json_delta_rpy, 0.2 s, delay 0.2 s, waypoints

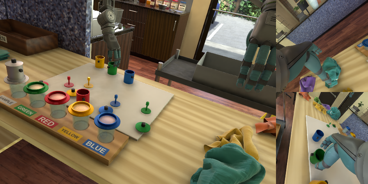R 227 -355 76, 0 0 -100, 57 82 0, 65, tips 15 7 124, 24 87 125, 6 87 125, -10 40 66. L 596 206 323, 0 0 -100, -100 0 0, 96, tips 15 12 123, 21 -106 124, 4 -106 125, -13 -107 122. Camera 1085 153 471, -81 -32 -49, -44 88 15

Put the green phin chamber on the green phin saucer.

{"right": {"position": {"x": -0.1, "y": 1.0, "z": -13.0}, "thumb": {"thumb_x": 0.1, "thumb_y": 0.2, "thumb_z": 0.0}, "index": {"index_x": 0.0, "index_y": -0.2, "index_z": 0.0}, "middle": {"middle_x": 0.0, "middle_y": 0.6, "middle_z": 0.1}, "ring": {"ring_x": 0.2, "ring_y": 0.1, "ring_z": -0.7}}, "left": {"position": {"x": 0.1, "y": 0.0, "z": 0.4}}}
